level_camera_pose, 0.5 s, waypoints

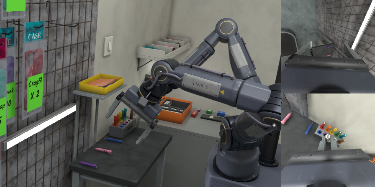R 38 556 1691, -67 71 23, -11 -40 91, 15. L -6 423 1077, -45 87 22, -82 -50 28, 110. Base. Camera 713, 3 28 96, 99 -10 0
R510639673433571523489460591015 L498606519455587522418450528110 B500500500

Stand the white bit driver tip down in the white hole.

R504642692434571523533500595012 L498606519455587521418450528110
